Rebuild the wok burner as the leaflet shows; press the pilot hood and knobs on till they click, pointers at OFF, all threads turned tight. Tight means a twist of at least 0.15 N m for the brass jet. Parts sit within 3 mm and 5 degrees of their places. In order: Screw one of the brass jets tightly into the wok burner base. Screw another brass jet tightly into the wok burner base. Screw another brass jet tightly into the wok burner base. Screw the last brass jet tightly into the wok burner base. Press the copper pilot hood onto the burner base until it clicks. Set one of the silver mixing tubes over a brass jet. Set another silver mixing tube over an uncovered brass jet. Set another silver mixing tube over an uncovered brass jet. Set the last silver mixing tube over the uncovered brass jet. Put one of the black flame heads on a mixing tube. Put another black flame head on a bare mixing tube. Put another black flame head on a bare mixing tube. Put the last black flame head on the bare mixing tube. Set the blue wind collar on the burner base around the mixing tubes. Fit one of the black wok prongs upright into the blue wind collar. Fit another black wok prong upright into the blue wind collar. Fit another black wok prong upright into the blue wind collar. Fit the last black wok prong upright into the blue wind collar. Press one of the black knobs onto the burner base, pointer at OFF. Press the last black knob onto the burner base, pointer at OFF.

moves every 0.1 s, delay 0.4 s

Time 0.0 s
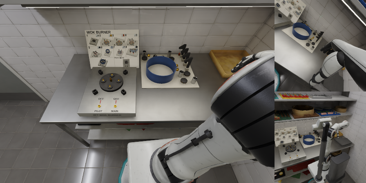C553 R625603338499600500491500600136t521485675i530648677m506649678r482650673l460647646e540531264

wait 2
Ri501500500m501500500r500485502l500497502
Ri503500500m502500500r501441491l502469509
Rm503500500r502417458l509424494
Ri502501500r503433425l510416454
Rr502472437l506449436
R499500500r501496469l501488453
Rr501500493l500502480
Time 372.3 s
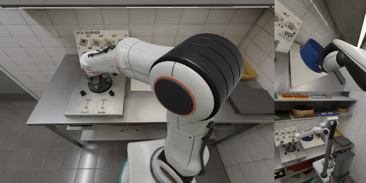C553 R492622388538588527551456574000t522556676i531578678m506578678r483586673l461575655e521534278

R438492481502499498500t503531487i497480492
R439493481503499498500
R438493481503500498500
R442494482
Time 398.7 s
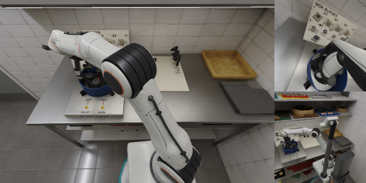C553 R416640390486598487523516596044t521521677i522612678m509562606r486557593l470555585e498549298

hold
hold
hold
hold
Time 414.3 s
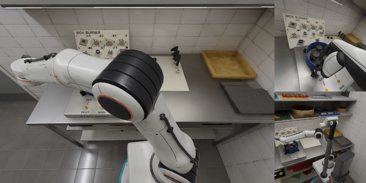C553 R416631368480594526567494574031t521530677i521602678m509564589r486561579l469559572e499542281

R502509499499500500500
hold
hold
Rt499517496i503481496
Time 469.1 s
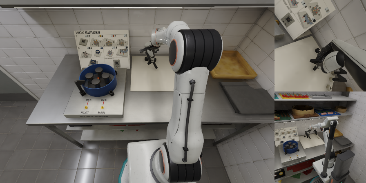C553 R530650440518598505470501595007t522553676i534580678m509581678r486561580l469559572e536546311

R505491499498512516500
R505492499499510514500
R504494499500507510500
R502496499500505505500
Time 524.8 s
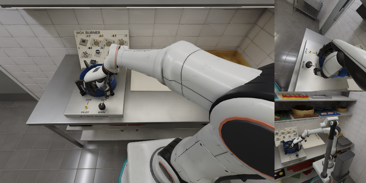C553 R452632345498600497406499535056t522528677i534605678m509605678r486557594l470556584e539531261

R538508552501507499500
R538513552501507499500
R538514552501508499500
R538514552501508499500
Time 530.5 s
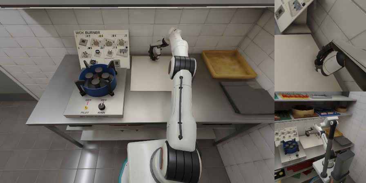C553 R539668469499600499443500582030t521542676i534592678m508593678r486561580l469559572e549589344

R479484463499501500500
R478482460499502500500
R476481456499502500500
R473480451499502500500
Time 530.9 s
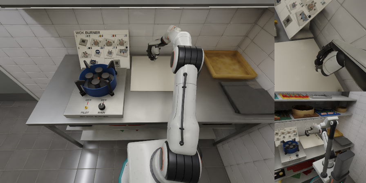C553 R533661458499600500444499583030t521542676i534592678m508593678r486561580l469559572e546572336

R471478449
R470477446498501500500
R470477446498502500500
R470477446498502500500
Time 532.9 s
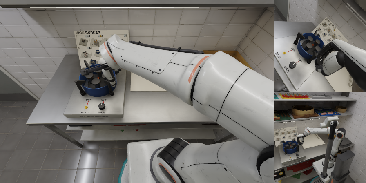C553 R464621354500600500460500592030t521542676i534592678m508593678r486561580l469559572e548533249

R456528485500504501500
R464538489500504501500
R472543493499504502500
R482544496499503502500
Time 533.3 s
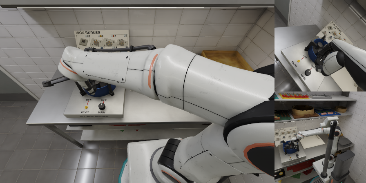C553 R440624343501600500465501593030t521542676i534592678m508593678r486561580l469559572e541531260

R489539498500502502500
R495529499
R500519500
R502508501
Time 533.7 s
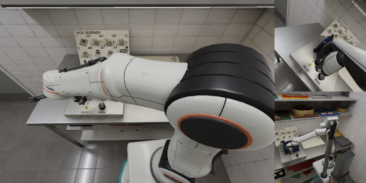C553 R425641339501600499471501596030t521542676i534592678m508593678r486561580l469559572e525532268

hold
hold
hold
hold
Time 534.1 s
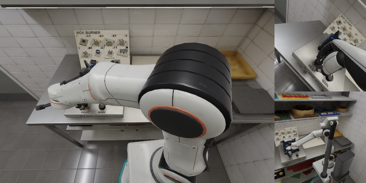C553 R423653339500600499472501596030t521542676i534592678m508593678r486561580l469559572e517534272

hold
R502499501
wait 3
R501502499
R501505499500501500500
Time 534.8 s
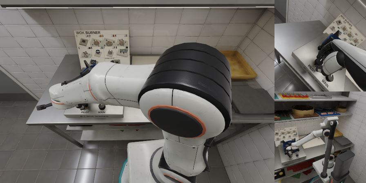C553 R424653339500600499472501596030t521542676i534592678m508593678r486561580l469559572e517534272

R501508500
R501508500499500500500
R502507500499500501500
R502506500t503532489i497481494m500483493
hold
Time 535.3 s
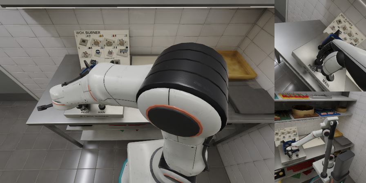C553 R424655339500600499473501596030t521542676i534592678m508593678r486561580l469559572e517534272

R501500499
hold
hold
R501500499500501500500
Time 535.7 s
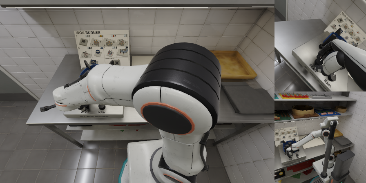C553 R424658339499600498473501596030t521542676i534592678m509593678r486561580l469559572e515534273

R501501499500503500500
R501503499
R501506499
R501508499
R501510499
R502512499
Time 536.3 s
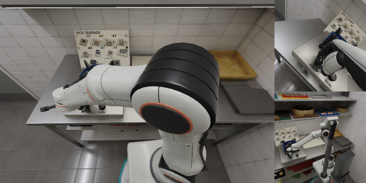C553 R424658339499600499474501597030t521542676i534592678m509593678r486561580l469559572e515535273

R502513499t504534488i497485495m499485494
R502514499
hold
hold
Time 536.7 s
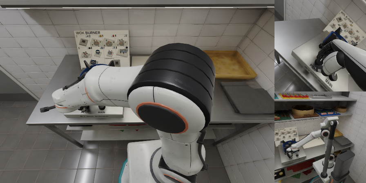C553 R423659339499600499475500597029t521541676i534591678m509592677r486561580l469559572e513535274

R502508499
R502504499
R502500499
R502497499
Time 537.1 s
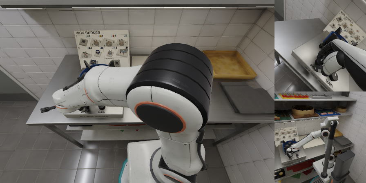C553 R423660340498600499475500597029t520541676i534591677m508592676r486561580l469559572e513535274

R502496499
hold
R502497499
hold
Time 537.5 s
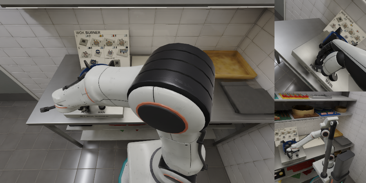C553 R423659339499600499475501597029t521541676i534591677m508592676r486561580l469559572e514535274

Rt503526492i498488497m500488496
Rt501509498i499496499m500496499
Rt500499500i500501500m500501500
Rt500499500
Rt500498500i500501500m500501500
Rt500498500i500501500m500501500
Rt500493500i500505500m500505500r500499502l500499502
Rt500493500i499508500m500508500r500500505
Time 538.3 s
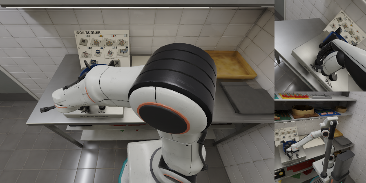C553 R424659339499600499475501597032t521540677i534593678m508594677r486561580l469559572e514535273

Rr500499506l501497507
Ri500502500m501501501r500499504l501498505
Ri500499500r500495506l502497505
R501498500r500498507l501498504
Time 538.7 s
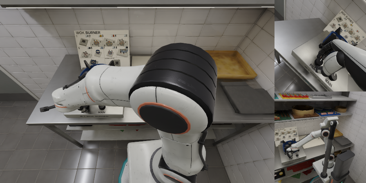C553 R424659339499600499475501597039t521537677i534596678m508597677r486561580l469559573e514535273

R501497500r500499506
R501497500r500500503l500500502
Rl500501502
Rr500500501
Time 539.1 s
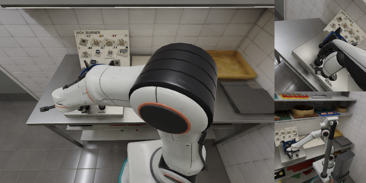C553 R424658339499600499475501597049t521532676i534602678m509602678r486558587l470555579e514535273

Rl500501502
R501498499t501497500i500503500m500503500
R501492499t501492500i500509500m500509500
R501484500t500487500i500513500m500514500l501500500
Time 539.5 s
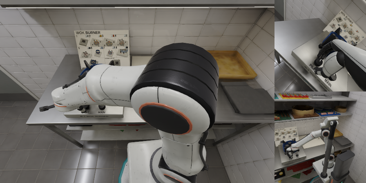C553 R424658339499600499475501597048t521532676i533601678m509601678r486557593l470555583e515535273

R503471500500499500500t500488500i500512500m500512500
R507459500500498499500t500492500
R511448499500497499500
R515444500500496499500
R526449505500495499500
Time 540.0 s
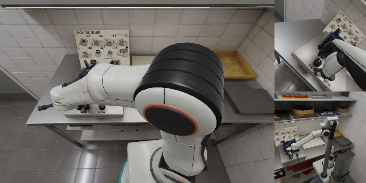C553 R424654339499600499475501597065t521524677i533610678m509610678r486557594l469555585e516534272

R537459512500495499500
R547474518500495500500
R553487522500496500500
R556494524500496499500
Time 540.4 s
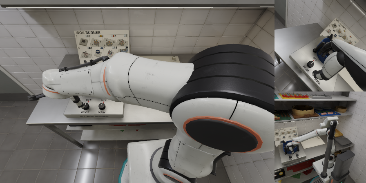C553 R428634339500600499471501596080t521516677i533617678m509617678r486557594l470555585e529532267

R555496525500496499500
R554498525500496499500
R552500525500496499500
R548501525501497499500
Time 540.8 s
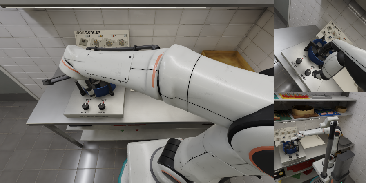C553 R446622346500600499464500593080t521516677i533617678m509617678r486557594l470555585e544531258

R545502525501497499500
R543505525501497499500
R542507526501497499500
R540507526500497499500
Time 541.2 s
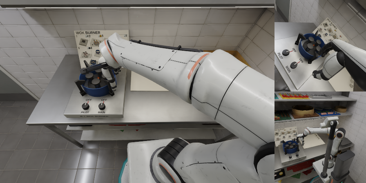C553 R469621357499600498457501591080t521516677i533617678m509617678r486557594l470555585e547533249

R537506524500497499500
R529505518501497499500
R518503511
R508501505
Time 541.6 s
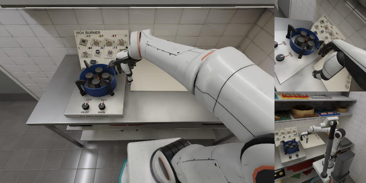C553 R487623368499600499453500588080t521516677i533617678m509617678r486557594l470555585e543532248

R503500501
hold
hold
hold
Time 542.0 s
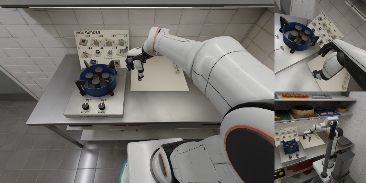C553 R499625376499600499449500586080t521516677i533617678m509617678r486557594l470555585e539531253

hold
R500500499
hold
hold
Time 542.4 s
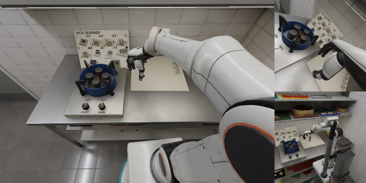C553 R500625376499600499450500586080t521516677i533617678m509617678r486557594l470555585e539531253

hold
hold
hold
hold
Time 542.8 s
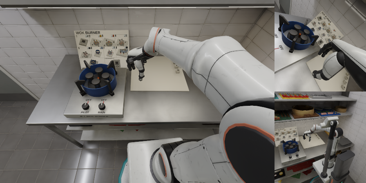C553 R500626376500600499450500586080t521516677i533617678m509617678r486557594l470555585e539531253

hold
hold
hold
hold
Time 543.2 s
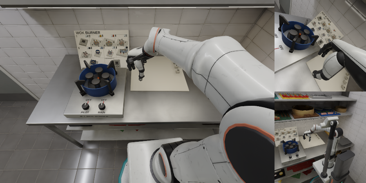C553 R500626376500600499450500586080t521516677i533617678m509617678r486557594l470555585e539531253

done
